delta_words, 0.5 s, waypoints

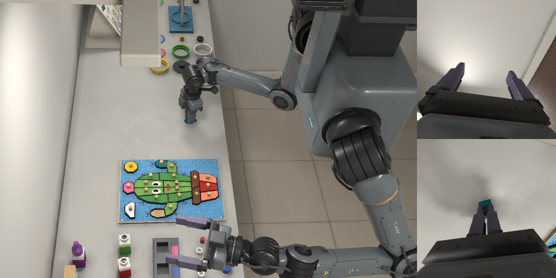R 47 1451 1359, 0 100 0, 46 0 -89, 11. L 12 1072 614, -98 3 18, -18 0 -98, 94. Base. Camera 1470, 6 75 65, 100 -8 0

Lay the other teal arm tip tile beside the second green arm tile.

R left 8 up 49 near 35 cw 2 close 11
